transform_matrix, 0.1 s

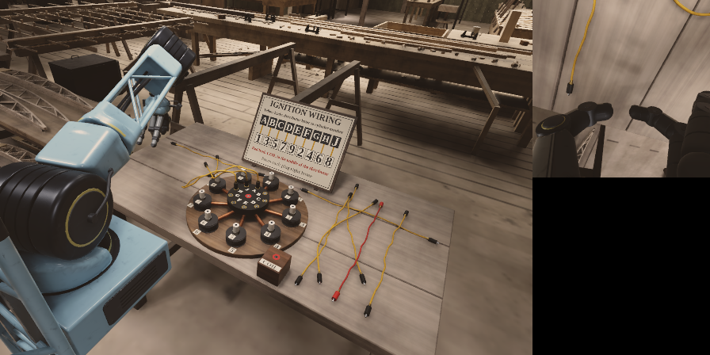R 772 493 975, -9 -3 -100, -95 -30 9, 24, tips 0 -25 158, 30 122 159, 0 22 160, -30 125 157. Base. Camera -124 -454 1621, 75 35 -56, 46 -88 6
matrix: 0.303 -0.949 -0.088 0.772 -0.953 -0.302 -0.029 0.493 0.001 0.093 -0.996 0.975; gripper: 0.024; thumb: 0.000 -0.025 0.158; index: 0.030 0.122 0.159; middle: 0.000 0.022 0.160; ring: -0.030 0.125 0.157
base: 0.000 0.000 0.000

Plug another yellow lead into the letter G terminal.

matrix: 0.142 -0.987 -0.080 0.775 -0.990 -0.142 -0.010 0.518 -0.002 0.081 -0.997 0.966; thumb: 0.000 -0.024 0.158; index: 0.030 0.126 0.156; ring: -0.030 0.124 0.157
